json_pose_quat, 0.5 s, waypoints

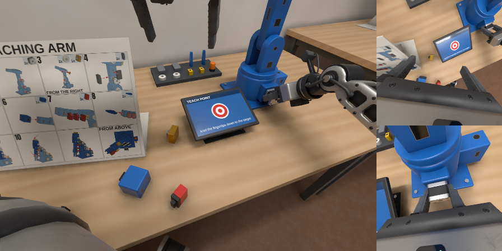R 672 -27 56, 50 50 -70, 70 -71 -1, 42. L 411 191 292, 31 3 -95, 13 -99 1, 110. Base. Head 25 45. Camera 114 35 394, 64 30 -71, 42 -91 0
{"right": {"position": [0.672, -0.027, 0.056], "rotation": [0.151, -0.855, -0.347, -0.356], "gripper": 0.042}, "left": {"position": [0.411, 0.191, 0.292], "rotation": [0.007, -0.985, -0.063, -0.160], "gripper": 0.110}, "base": [0.000, 0.000, 0.000], "head": [0.438, 0.786]}

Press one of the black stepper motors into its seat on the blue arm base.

{"right": {"position": [0.671, -0.028, 0.057], "rotation": [0.149, -0.857, -0.344, -0.354], "gripper": 0.057}, "left": {"position": [0.410, 0.192, 0.291]}}
